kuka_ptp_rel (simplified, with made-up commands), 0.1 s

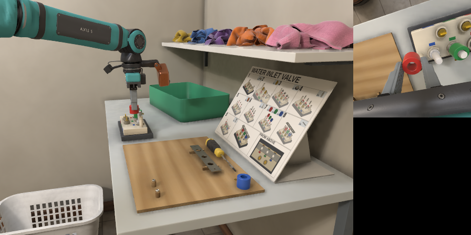R joints -17 11 89 0 80 39, 737 211 139, 0 0 -100, 37 93 0, 33. Camera 323 -680 376, 54 80 -28, 83 -56 -1

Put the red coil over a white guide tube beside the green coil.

PTP_REL {A1 -1.02, A2 1.45, A3 -2.15, A4 -0.01, A5 0.78, A6 8.09}
GRIP(22.8)
